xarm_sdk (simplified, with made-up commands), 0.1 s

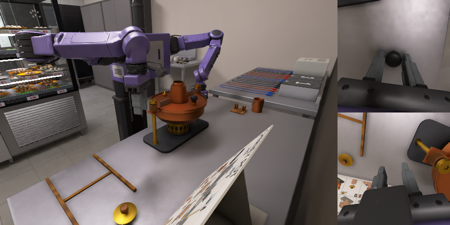R 430 -341 221, 0 0 -100, -45 89 0, 32. L 347 178 26, 0 0 -100, -94 35 0, 36. Base. Camera 873 -686 455, -61 67 -41, 75 67 -2
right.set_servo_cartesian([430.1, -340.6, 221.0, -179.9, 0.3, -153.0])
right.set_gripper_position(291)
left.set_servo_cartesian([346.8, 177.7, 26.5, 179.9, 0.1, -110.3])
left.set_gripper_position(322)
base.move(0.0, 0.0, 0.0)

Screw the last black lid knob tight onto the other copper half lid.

right.set_servo_cartesian([430.2, -340.6, 221.0, -179.9, 0.3, -153.0])
left.set_servo_cartesian([347.0, 177.5, 26.6, 179.9, 0.1, -110.3])
left.set_gripper_position(0)
base.move(-0.1, 0.0, 0.0)
